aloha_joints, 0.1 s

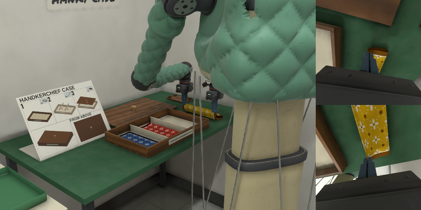R joints 18 34 -42 104 36 -93 13, 629 -206 66, 0 0 -100, 49 -87 0, 2. L joints 44 5 -61 65 39 -87 78, 814 -102 67, 0 0 -100, 49 -87 0, 2. Torso joints 944. Base. Camera -1038 704 726, 90 -31 -32, -33 -94 -1
[0.764, 0.086, -1.059, 1.130, 0.680, -1.515, 1.360, 0.02, 0.306, 0.593, -0.734, 1.811, 0.631, -1.626, 0.227, 0.02, 0.944, 0.000, 0.000, 0.000]

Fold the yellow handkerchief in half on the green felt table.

[0.736, 0.106, -1.060, 1.130, 0.669, -1.485, 1.349, 0.00, 0.289, 0.568, -0.757, 1.784, 0.598, -1.595, 0.234, 0.00, 0.944, 0.000, 0.000, 0.001]
